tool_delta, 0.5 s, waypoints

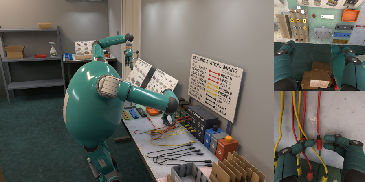R 240 731 1298, 8 98 -16, -50 18 85, 21, tips 0 -20 130, 12 19 130, -12 18 130. L -59 397 1692, 0 100 0, 31 0 -95, 126, tips 0 75 145, 12 -74 147, -12 -74 147. Base. Camera 733, 0 34 94, 100 -1 0

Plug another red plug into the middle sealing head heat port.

R498499501500500500485t500505499i500491500m500492500 L500500500 B500500500
